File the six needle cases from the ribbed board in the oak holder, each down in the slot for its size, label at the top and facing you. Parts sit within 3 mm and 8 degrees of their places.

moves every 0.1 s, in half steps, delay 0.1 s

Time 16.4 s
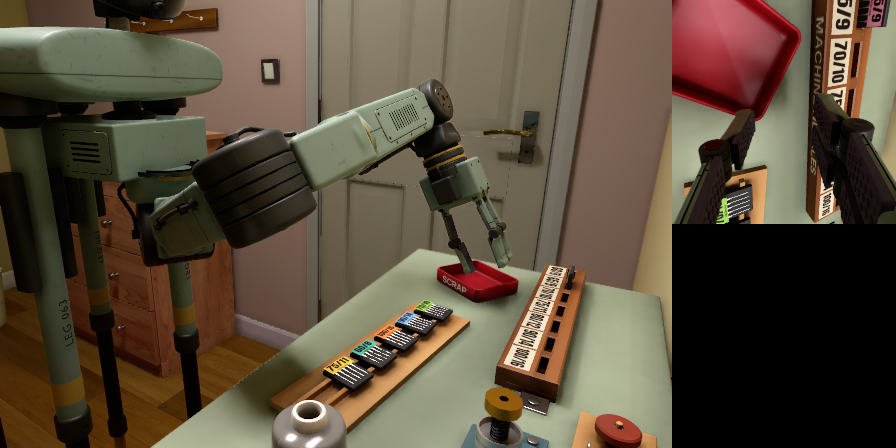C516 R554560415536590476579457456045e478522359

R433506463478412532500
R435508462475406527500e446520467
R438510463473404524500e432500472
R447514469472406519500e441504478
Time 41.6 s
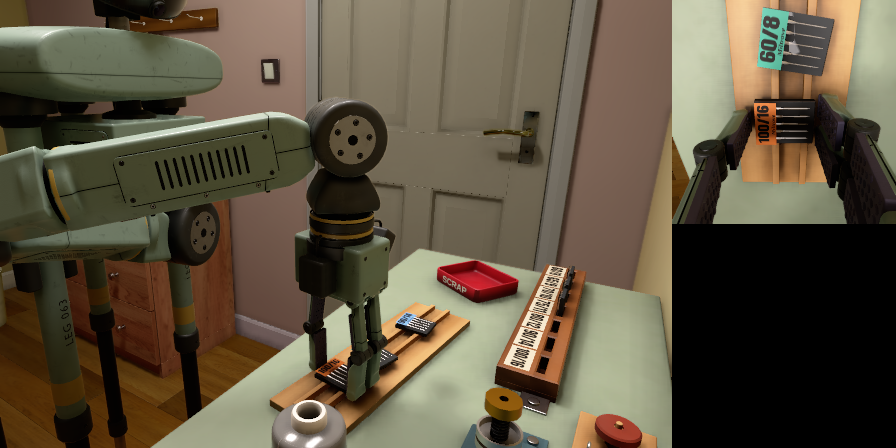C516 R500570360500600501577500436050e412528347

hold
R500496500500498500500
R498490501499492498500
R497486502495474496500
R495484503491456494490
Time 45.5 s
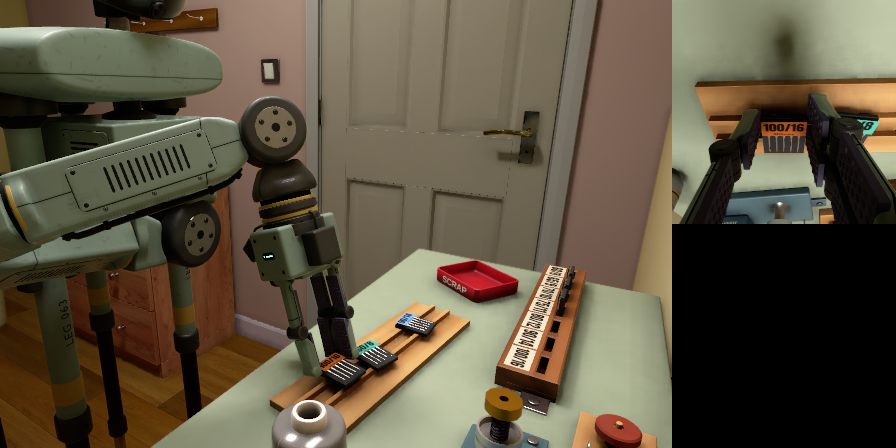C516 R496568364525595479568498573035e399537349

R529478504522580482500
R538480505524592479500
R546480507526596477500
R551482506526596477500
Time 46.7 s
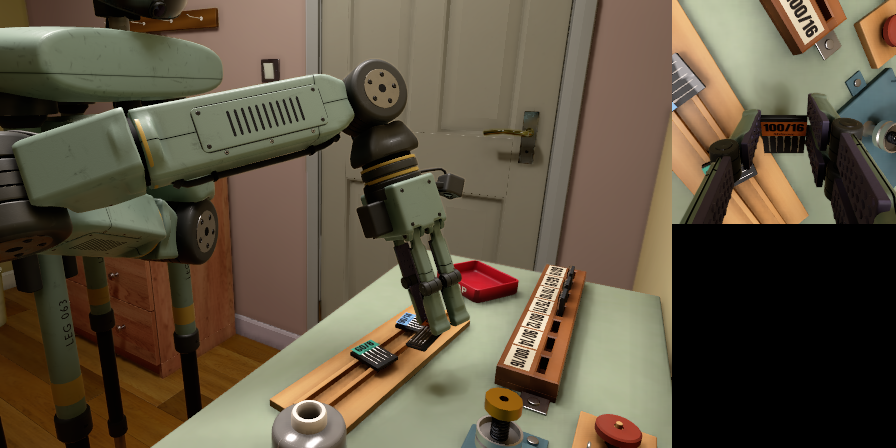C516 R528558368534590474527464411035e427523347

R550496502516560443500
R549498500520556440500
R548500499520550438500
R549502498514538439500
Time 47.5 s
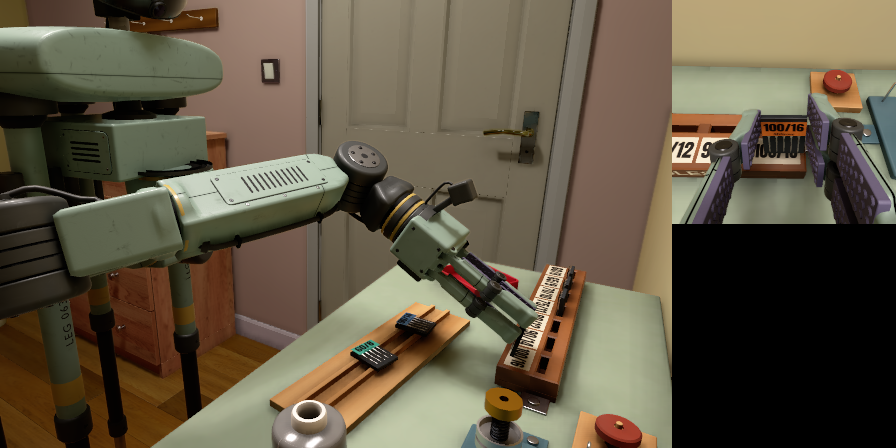C516 R550557367574548453447499415035e431534343

R518506495490498485500
R508504497495500493500
hold
hold
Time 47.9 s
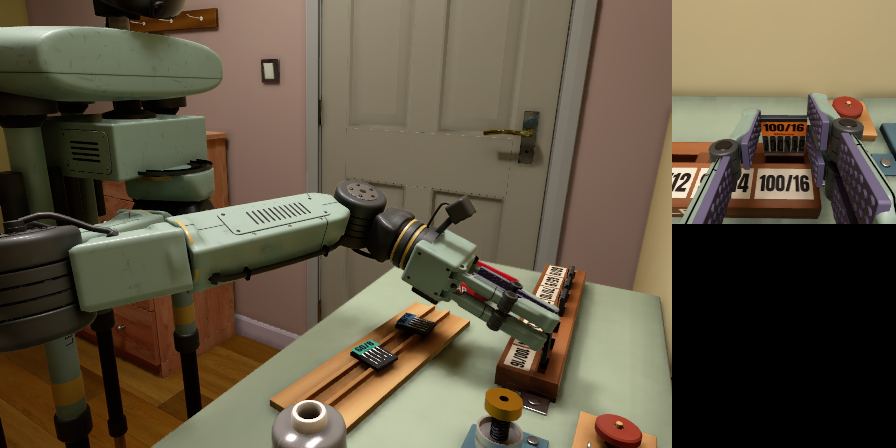C516 R554558366580533451448501415035e433540342

hold
R499502498
R499506498
R500510500
R500510500
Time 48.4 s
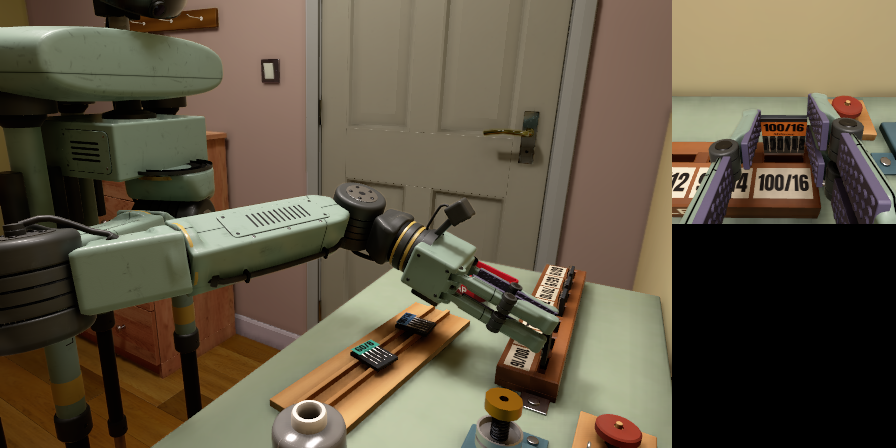C516 R554559366580533451447501415035e433540342

R500510500
R500510500
R500510500
R500510500
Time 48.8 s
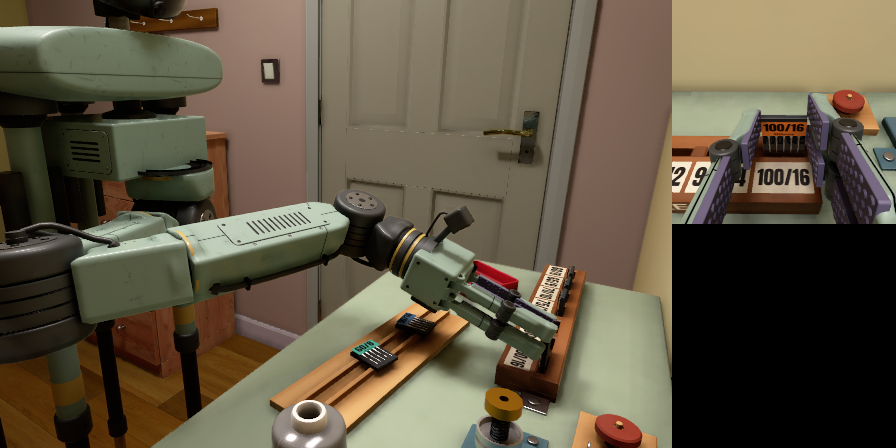C516 R554561366580533450447501415035e433542342

R500512500
R500512500
R500510500
R498510501e497498499
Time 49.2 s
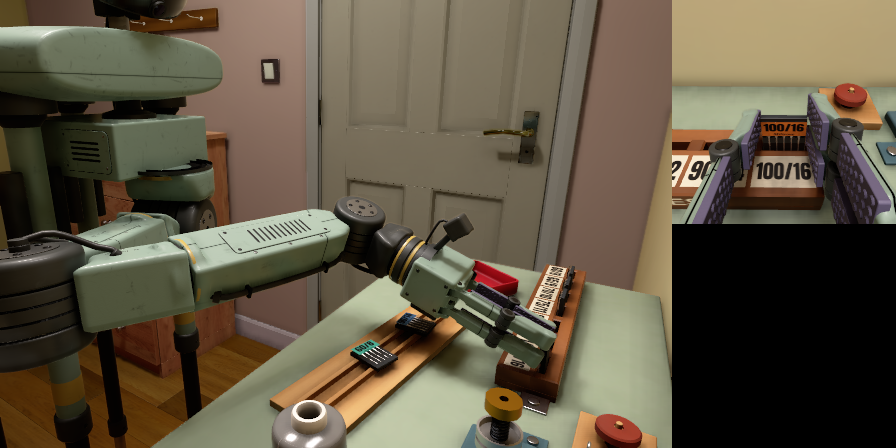C516 R554564366580533451447501415035e433543341

R498508501
R500504500498500501500
hold
hold
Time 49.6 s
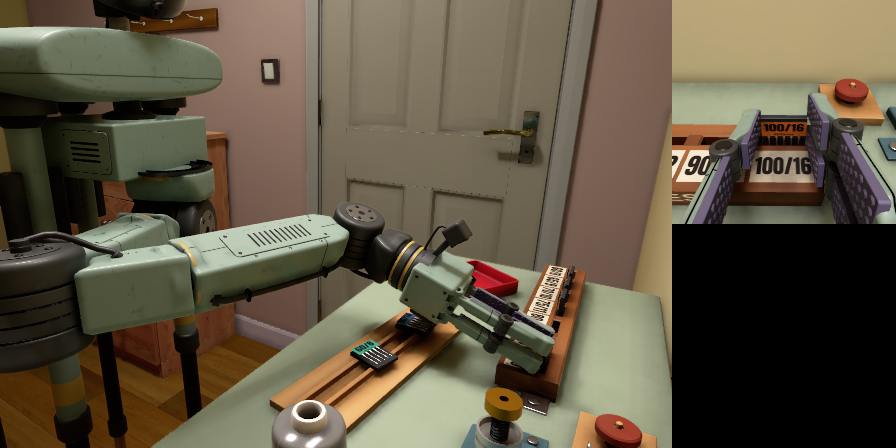C516 R554565366580533450447500415035e433543341

R500502500500500500510
R500502500500500500503
R498498501
R493496505
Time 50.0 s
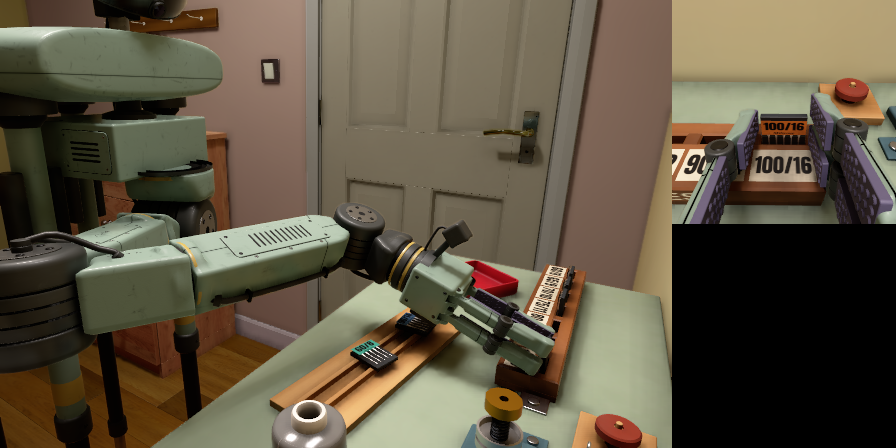C516 R554566366580533450447500415039e433543341

R486492507499500503500
R477490513497498507500
R475488517488492518507
R475490517479484536500
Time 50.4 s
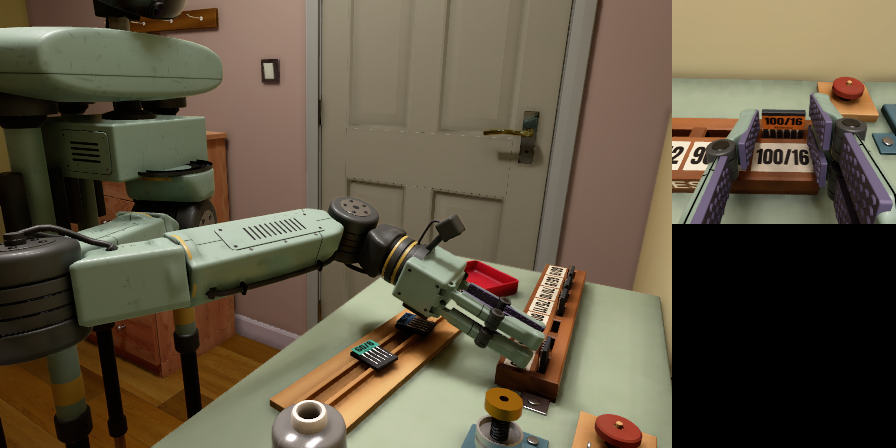C516 R551564367580534450448498415038e431541342

R474492518472476551500
R474492518468468559500e484428523
R474494518468462563500e497474509
R475494520470458562500e508494502
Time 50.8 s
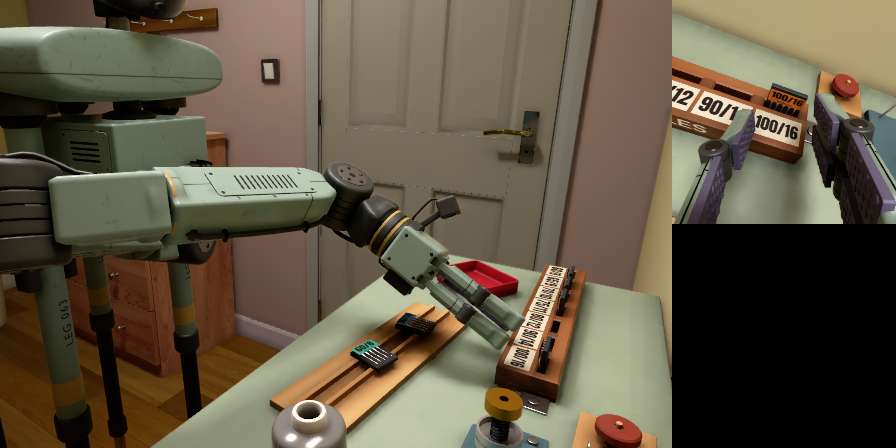C516 R545562371573551455469466411045e428525346

R473496521473454560500e511492502
R472496522475450559500e513484505
R472496522477446558500e526502499
R472498522479442558500e532504497
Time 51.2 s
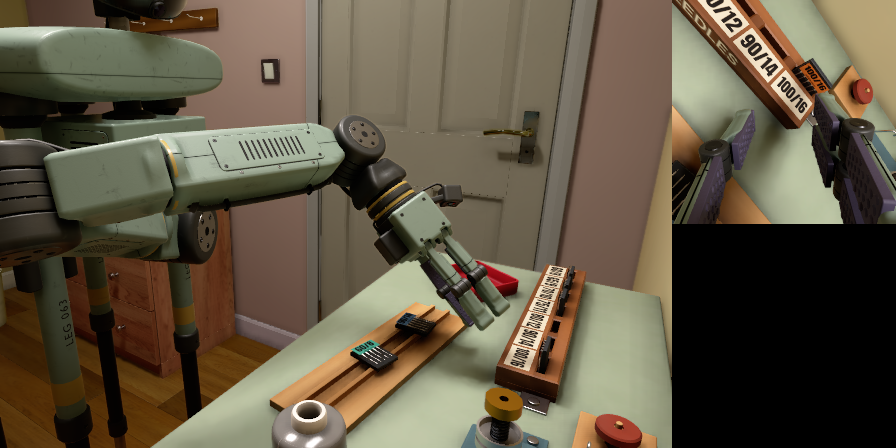C516 R539561376559573465520445419045e429523346

R474500523484440555500e530494501
R474498523488436552500e529488504
R473500524490432548500e529494504
R473502524491430543500e528500502
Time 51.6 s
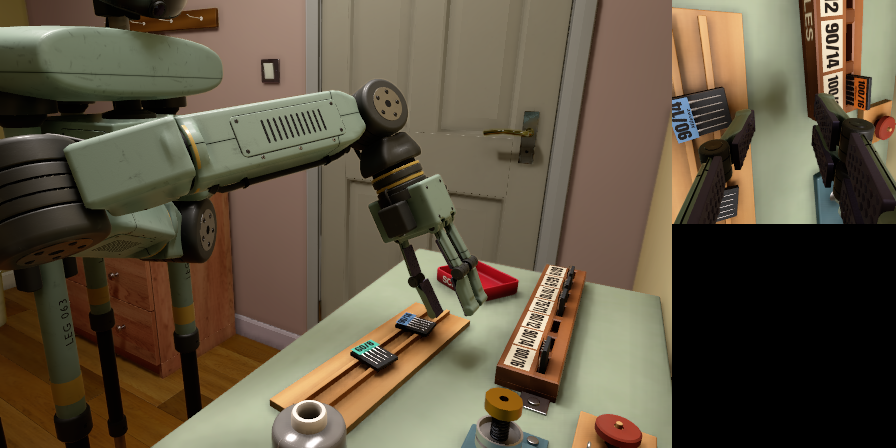C516 R533560381538589477573455448045e436522347

R473502524486424536495e523508499
R473502524482416527500
R473506524480410521500
R474510523478408518500
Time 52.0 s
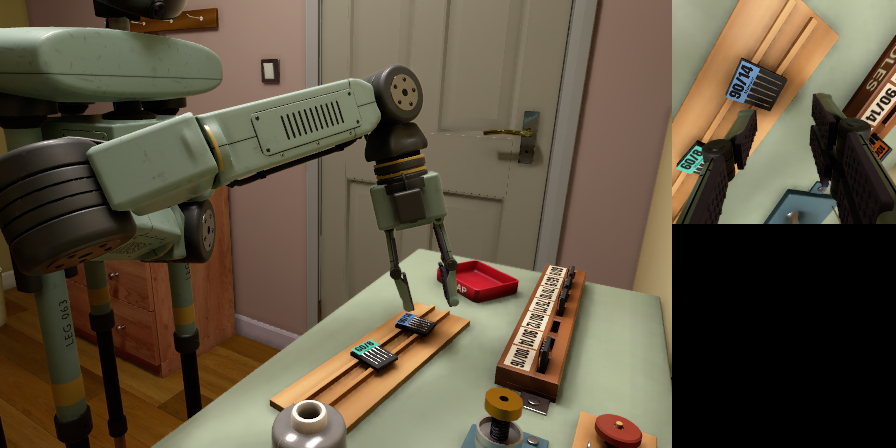C516 R527560386524596484597476503040e440524346

R478512520477406516500
R483514517479410515500e497510495
R486514512482428513500e486490500
R488510508487448509500e488492501
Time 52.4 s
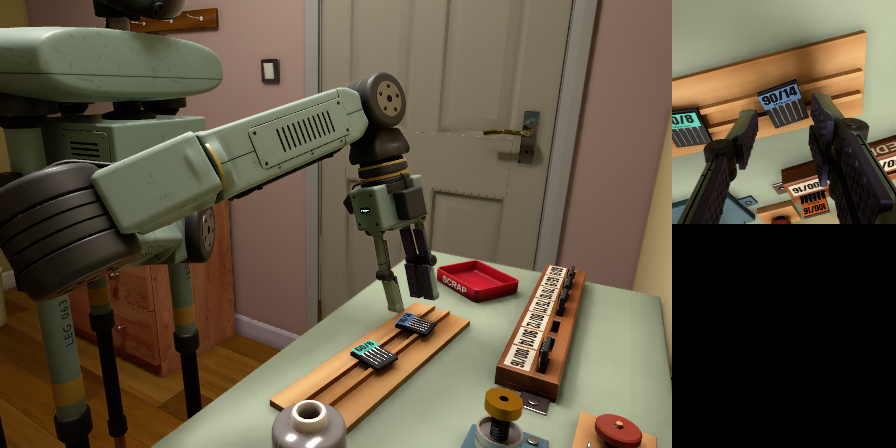C516 R523563390523596485579490560040e441528345

R493506505493470505500e497502499
hold
R500502500500498500500
R500500500500500500500
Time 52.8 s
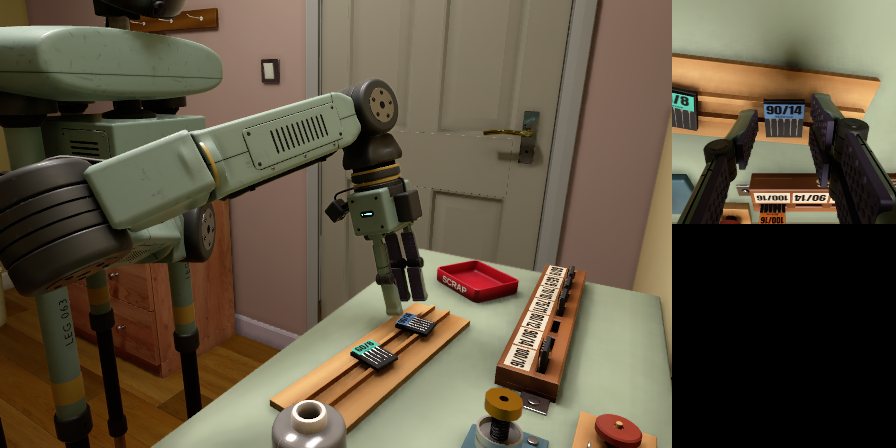C516 R521564392523596485554500584040e439527345

hold
R502502499
R502508499
R500516500
R500520500
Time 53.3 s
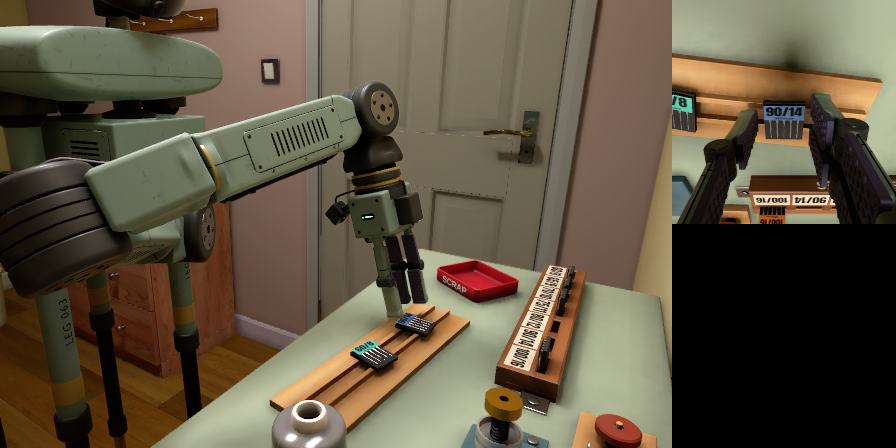C516 R521566392523596485554500584040e439528345

R500520500
R500516500
R500510500
R500504500
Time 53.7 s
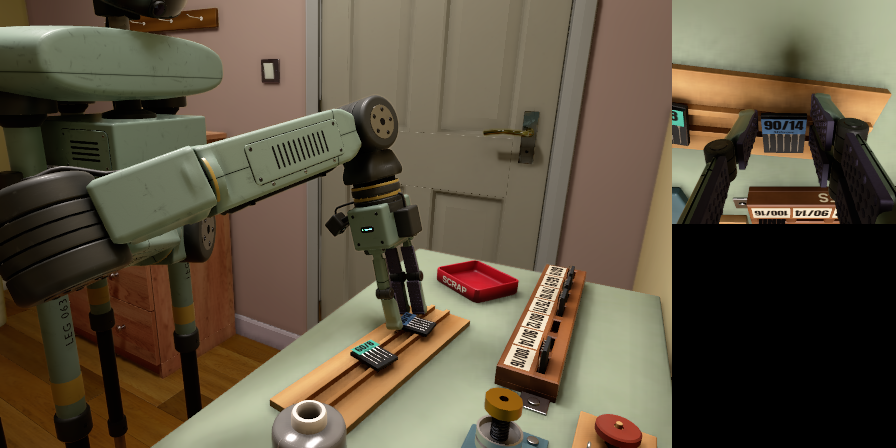C516 R521570392523596485554500584040e439530344

R500502500
R500500500500500500490
R500500500
hold
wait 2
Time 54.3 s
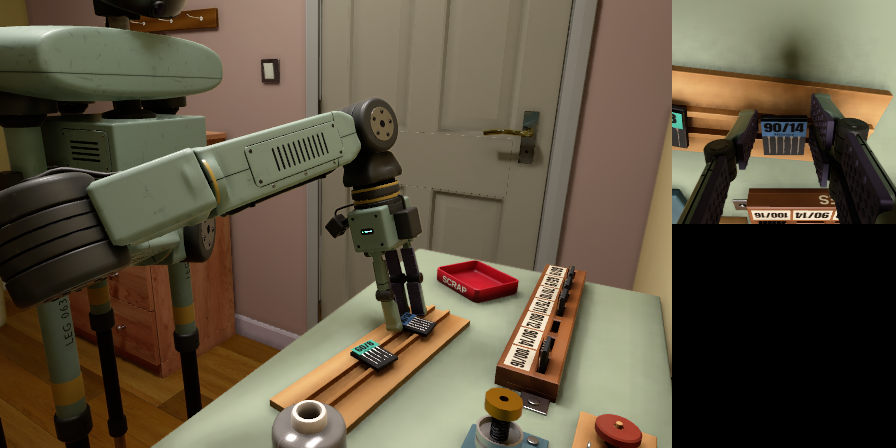C516 R521570392523596485554500584040e439530344

hold
hold
hold
hold
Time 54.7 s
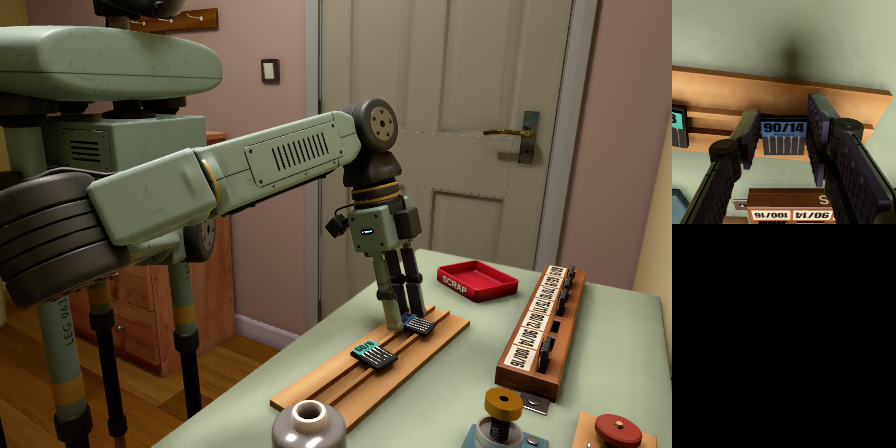C516 R521570392523596485554500584035e439530344

hold
R500494500
R500488500500502500500
R502482499503516498500
R506478498508534494500
R512478496515558490500
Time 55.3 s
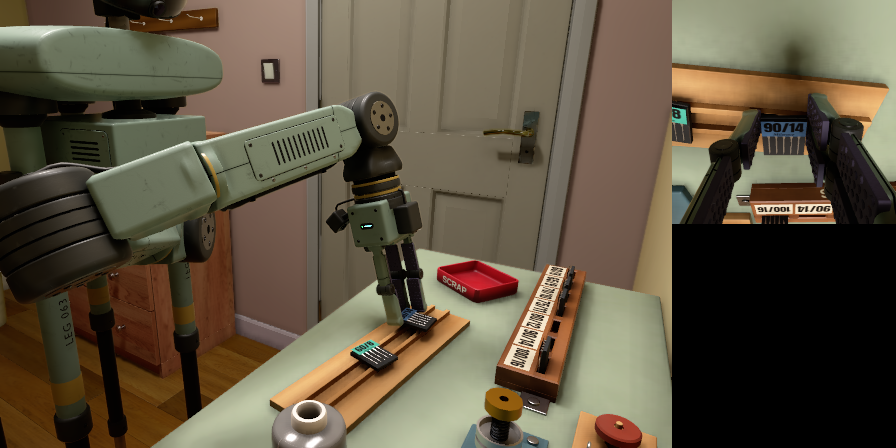C516 R521568392523596484558499581035e439528345

R518480495518578487500
R522480492521590485500
R526482492523594484500
R530484491523596484500
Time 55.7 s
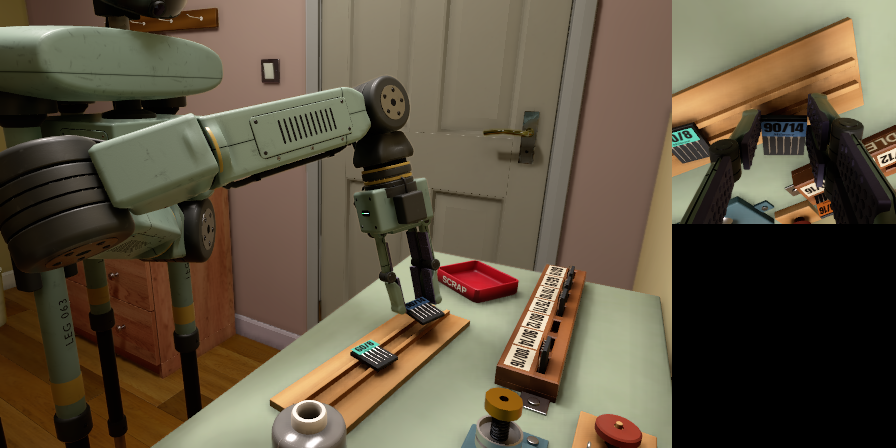C516 R525563390523596484591485539035e440522347

R532486490523594484500e525498505
R534486489523594484500e526504502
R537488487523594484500e528504502
R538490488521590481500e527508501
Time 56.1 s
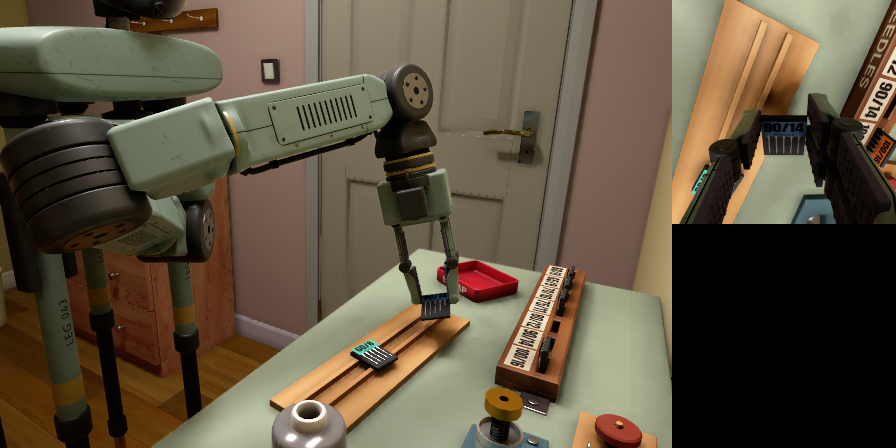C516 R532560388523596485590473466035e444519349

R536492489517586476500e517500503
R535494488513580466500e502502499
R534494489510574459500e499520491
R534496489509566453500e493522490
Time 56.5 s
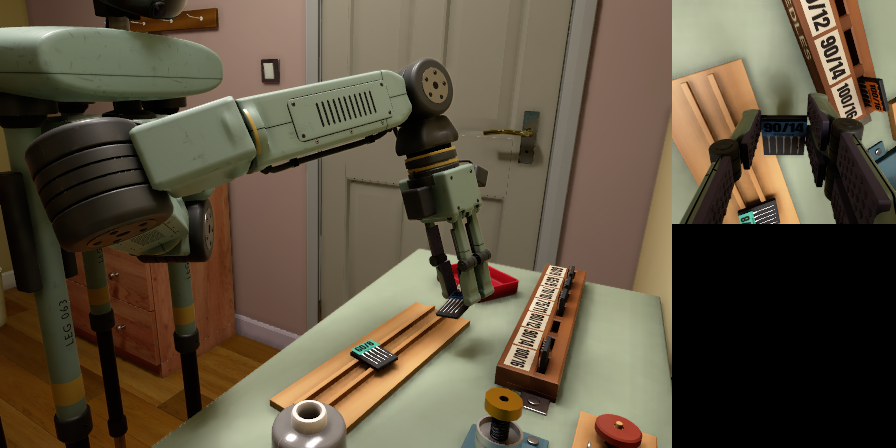C516 R540558386530594481545469416035e448520349

R533496487511562449500e487512495
R531496488512558448500e485510493
R531498488515556444500
R531500488518550441500
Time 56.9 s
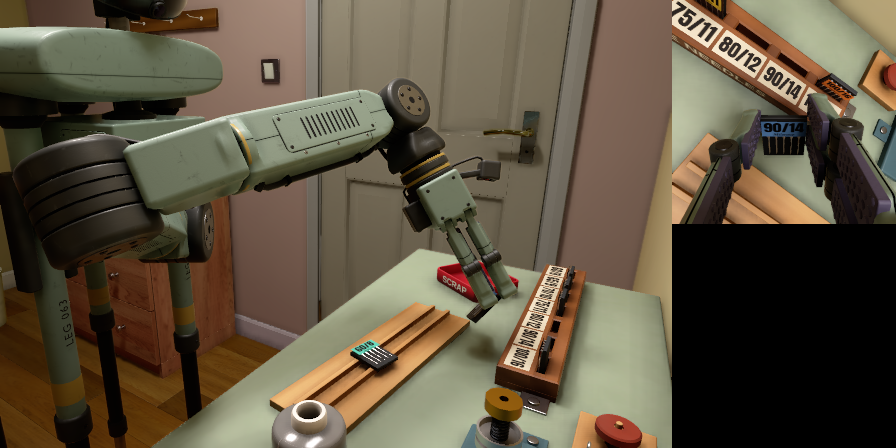C516 R547557383550581469489470405035e446523347

R530500487518544441500
R531502486509532443500
R533504484499520445500
R533504484487508453500e504522495
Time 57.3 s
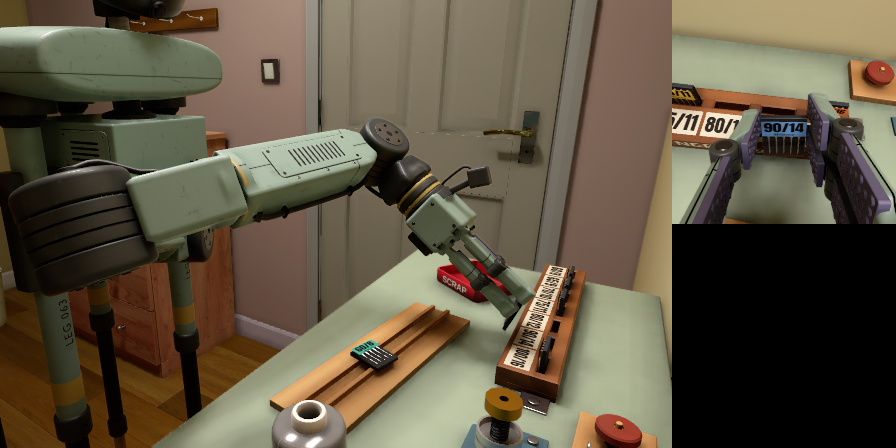C516 R553557380567562459453492412035e445529345

R531506486480502460500e505514497
R522504490483500473500e508516497
R513504494491498484500e503516498
R505502497
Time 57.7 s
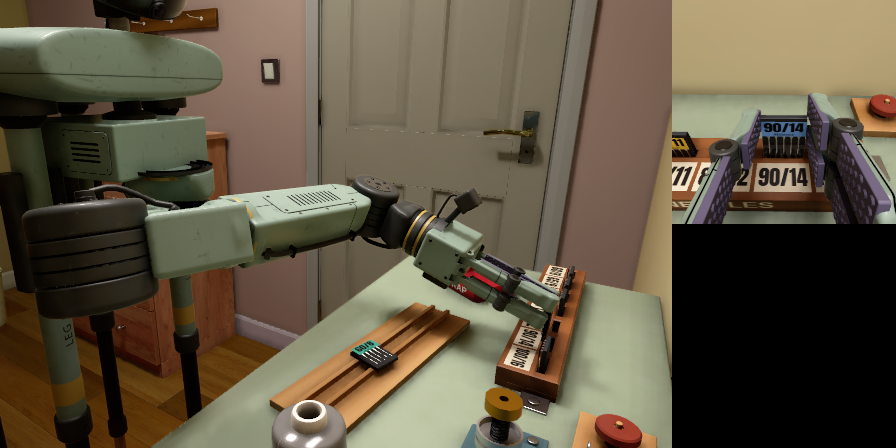C516 R560558377580533450447500415035e447534344

R502500499499500498500
hold
hold
R499502498
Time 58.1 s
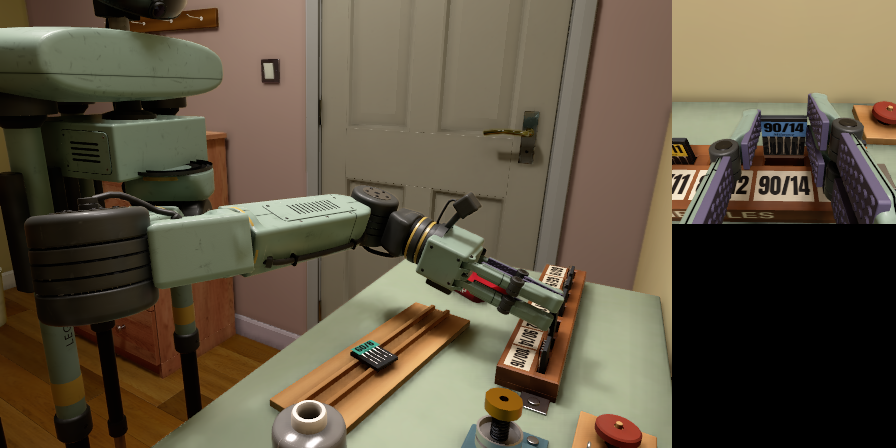C516 R561559377582528450448500415035e447535344

R499504498
R500508500
R500510500
R500512500
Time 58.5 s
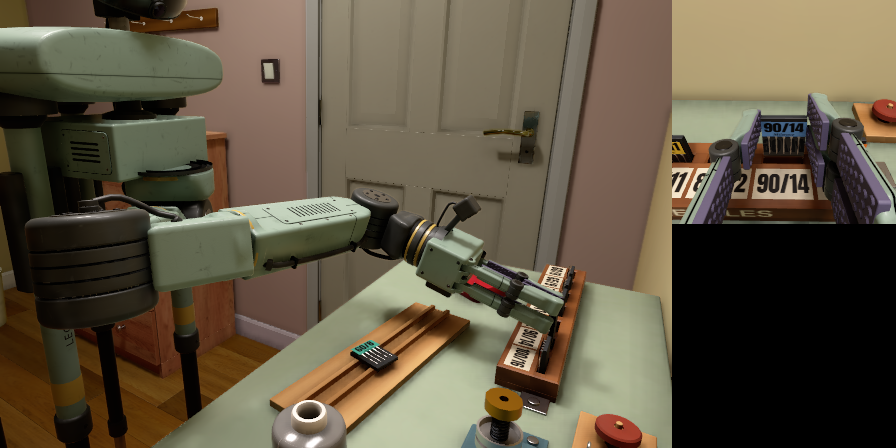C516 R561560377582528450448500415035e447535344

R500512500
R500510500
R500510500
R500510500
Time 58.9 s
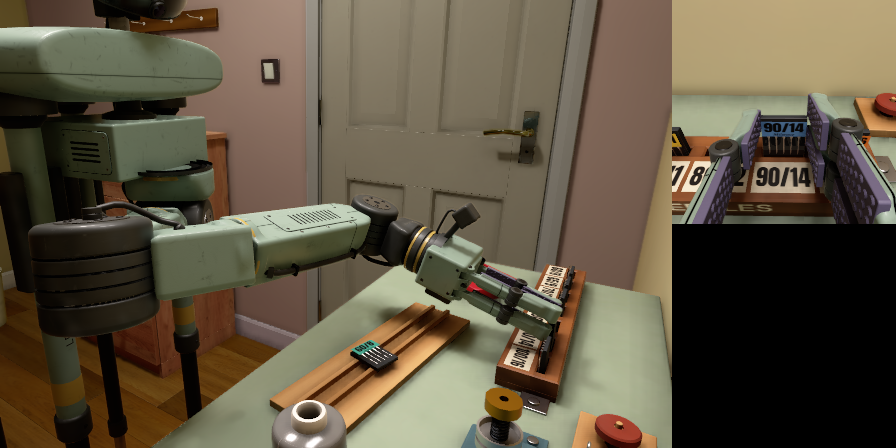C516 R561562377582528450448500415035e447537343

R500512500
R500510500
R500510500
R500510500
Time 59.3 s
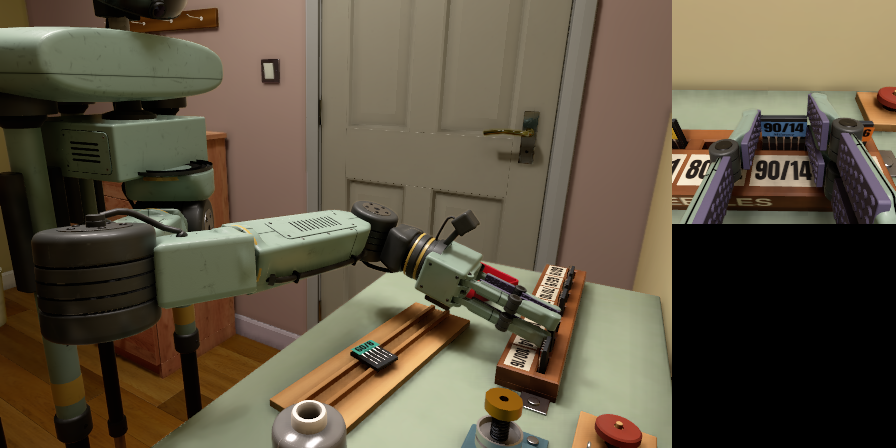C516 R561564377582528450448500415035e448538343

hold
hold
R500502500500500500510
R500502500500500500503
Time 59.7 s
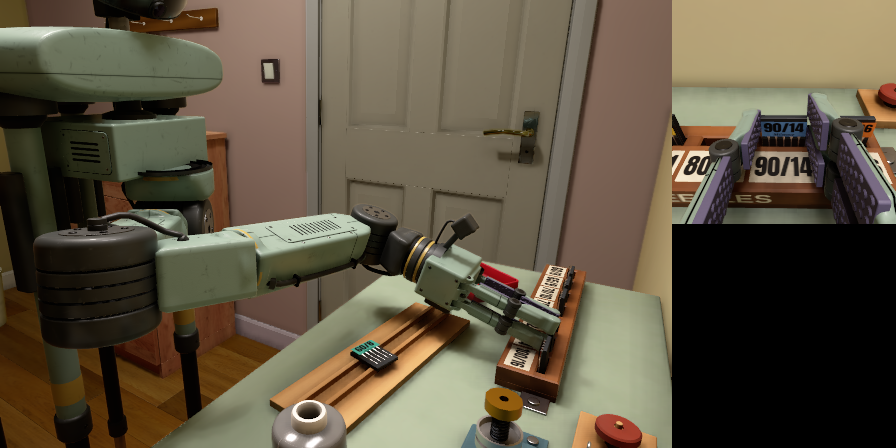C516 R561565377582528450448500415035e448539343

R500500500
R497496502
R489494505498500501500
R481490511495500506500
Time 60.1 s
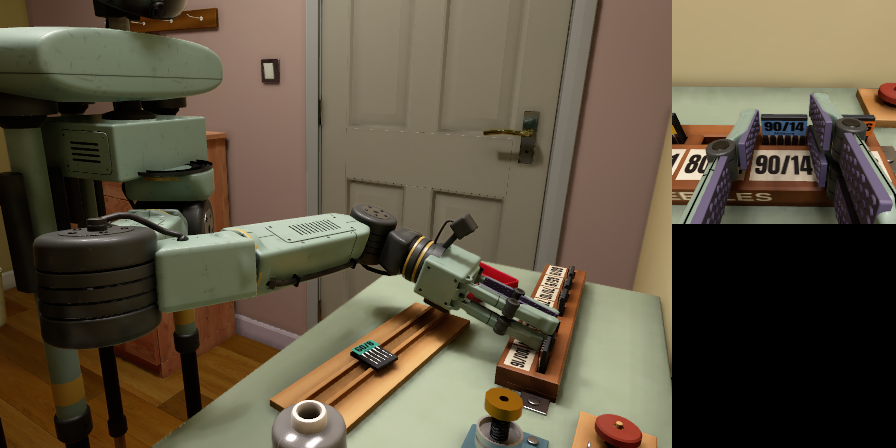C516 R560565377582528450448500415038e448539343

R474488515491496516507e490460507
R470490516484490533500e480432514
R467490513474482550500e473420521
R464492511467474562500e474456511
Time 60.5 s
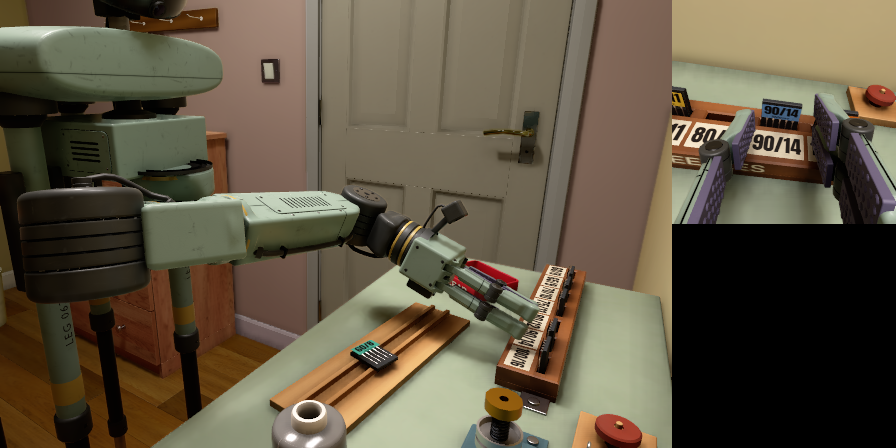C516 R555563380579537451454483413045e445531345

R460492506467468569500e476482504
R458496502468464570500e483496500
R454496500470460569500e482488503
R450496498473454567500e480490502
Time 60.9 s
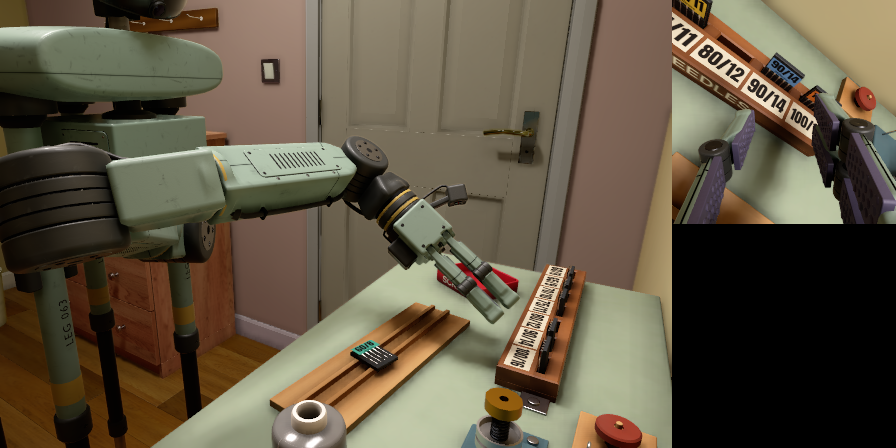C516 R546562381565562457494447415045e440524346

R448496495478450566500e488506496
R447498493481444564500e491508497
R445500491484442562500e488498501
R444498490488438560500
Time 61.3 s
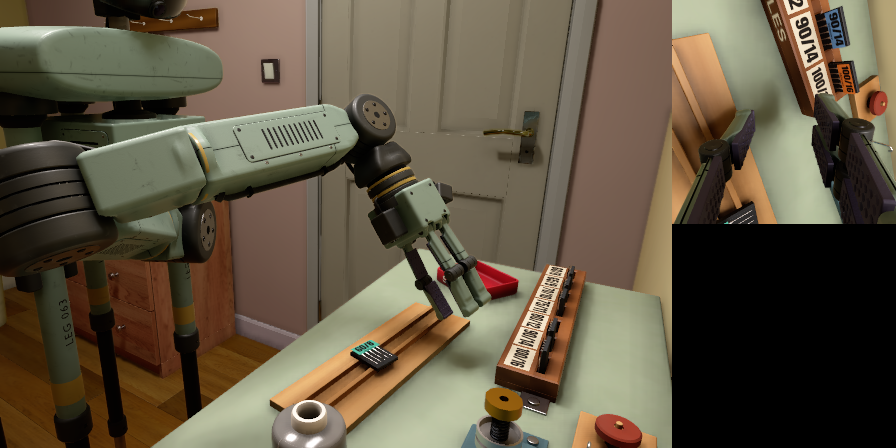C516 R534561380545583466551445434045e436524346

R443500488490434556495
R442502487487426548500
R438504484482416541500
R440506483478410532500e452516497
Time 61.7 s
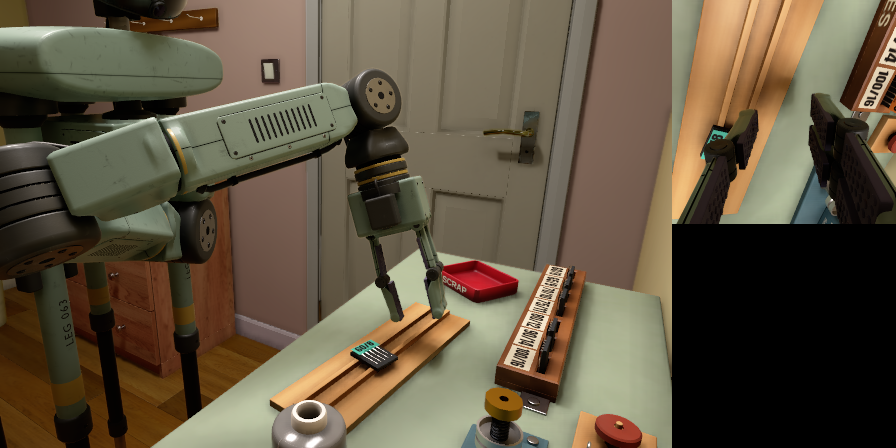C516 R521561378526594476593469478040e432525346

R441512485476402529500e440512500
R450514488475406524500e450518501
R460516491477414523500e453504506
R473514492484436519500e461494507
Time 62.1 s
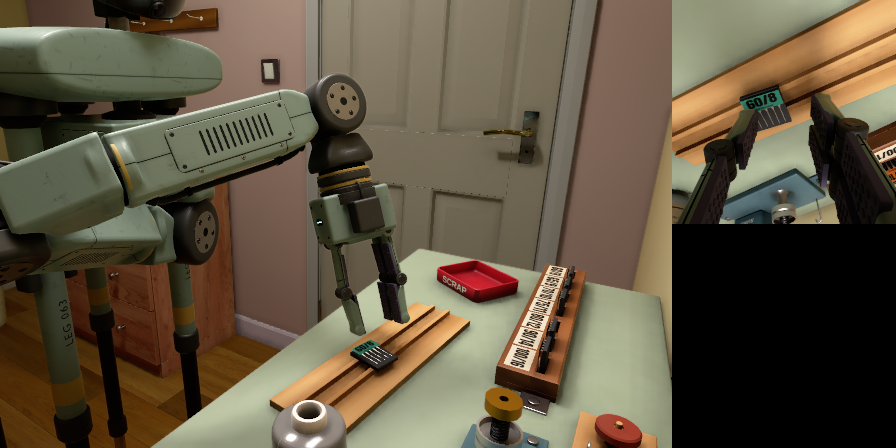C516 R510563375524594477587490548040e421529345

R482510495489456512500e478502503
R493506497495478506500e493504500
R500502500
hold
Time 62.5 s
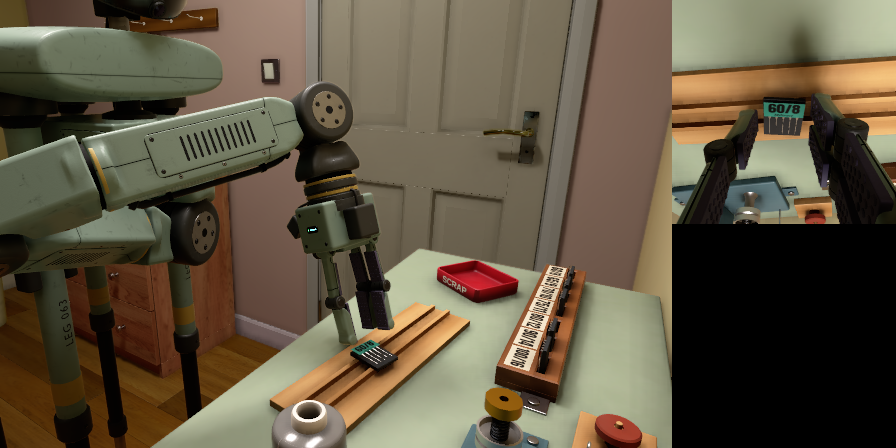C516 R506565374523594476570501571040e415529346

hold
R500506500500504500500
R498512501500508500500
R498516501500508500500
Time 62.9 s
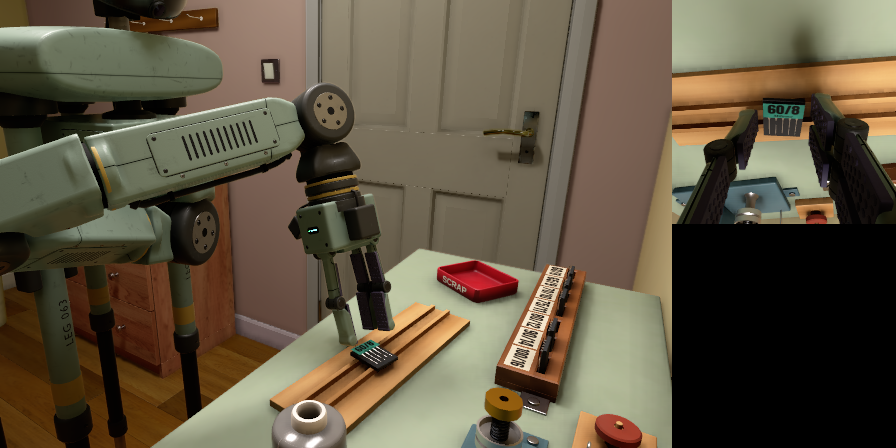C516 R506566374522594476572501570040e416528346

R500520500502506499500
R500518500502504499500
R500512500
R500506500
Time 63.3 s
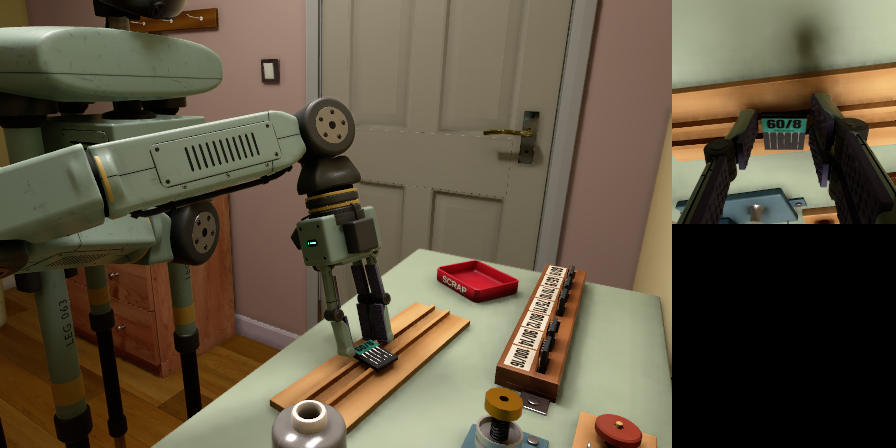C516 R506569374522595476575500567040e416529346

R500504500
hold
hold
R500500500500500500490
hold
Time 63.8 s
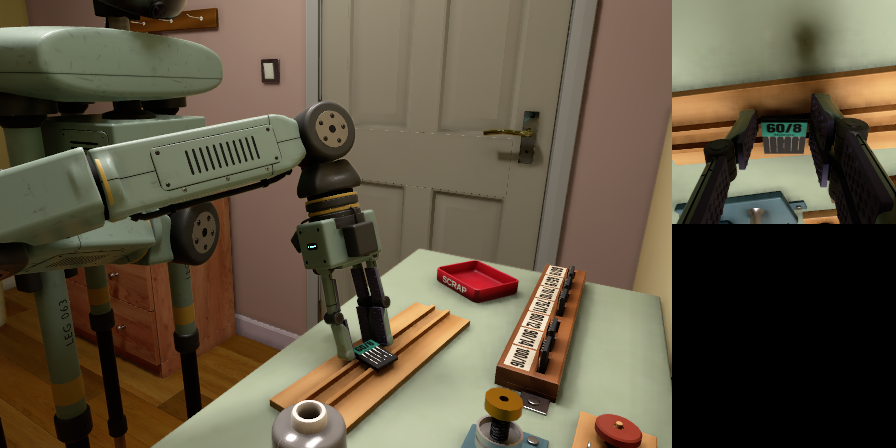C516 R506570374522595476575500567040e416530346

hold
hold
hold
hold
